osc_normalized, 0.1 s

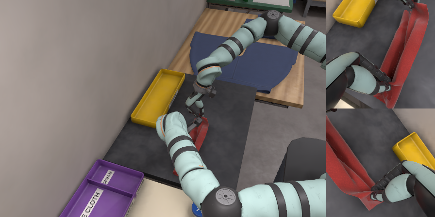R 520 -75 935, -42 -1 -91, 88 24 -41, 0, tips 11 31 106, 18 40 105, 3 41 106. L 506 116 926, -55 -1 -84, -74 48 48, 0, tips 12 -31 105, 19 -40 105, 3 -38 105. Base. Camera 340 679 1695, 29 -67 -68, -92 -39 -2

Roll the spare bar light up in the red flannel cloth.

[0.032, -0.002, -0.018, -0.023, 0.035, -0.035, 1.00, 0.000, 0.000, 0.000, 0.000, 0.000, 0.000, 0.000, 0.000, 0.000, 0.027, 0.002, -0.013, 0.009, 0.052, 0.011, 1.00, 0.000, 0.000, 0.000, 0.000, 0.000, 0.000, 0.000, 0.000, 0.000, 0.000, 0.000, 0.000]
